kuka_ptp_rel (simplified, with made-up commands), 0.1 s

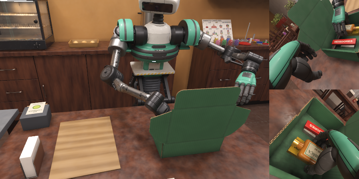R joints 56 20 -46 67 77 -77 -63, 554 -49 798, 0 0 -100, 0 100 0, 73, tips 15 3 124, 21 90 126, 4 90 125, -13 90 121, -27 91 109. L joints 34 64 -23 108 88 -54 -24, 529 244 944, 18 -18 -97, -68 69 -25, 42, tips 15 -18 125, 21 -75 125, 4 -75 125, -13 -75 122, -28 -78 109. Torso joints 239. Base. Camera 1144 -342 1331, -88 17 -44, 18 98 2

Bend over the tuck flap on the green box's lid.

R: PTP_REL {A1 1.02, A2 1.04, A3 -0.52, A4 1.82, A5 1.05, A6 -0.70, A7 1.65}
R: GRIP(72.8)
L: PTP_REL {A1 0.26, A2 -0.65, A3 -0.50, A4 4.15, A5 -8.21, A6 2.83, A7 9.66}
L: GRIP(47.0)
L: SET_thumb({thumb_x 0.0, thumb_y -1.0, thumb_z 0.0})
L: SET_little({little_x 0.0, little_y 1.0, little_z 0.0})
